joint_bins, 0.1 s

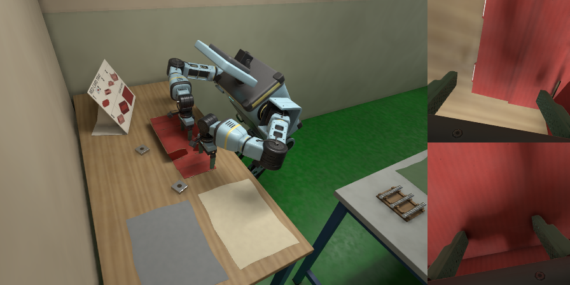R joints 138 19 -100 106 100 -81 84, 460 -32 819, -1 0 -100, 2 -100 0, 89. L joints 137 52 -94 119 -81 91 -112, 459 228 848, -1 1 -100, 2 -100 -1, 109. Torso joints 269. Base. Camera 878 1029 1688, -38 -67 -63, -89 45 6

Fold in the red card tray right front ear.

131 130 132 127 133 123 123 197 130 127 130 126 130 130 127 254 128 128 128 128
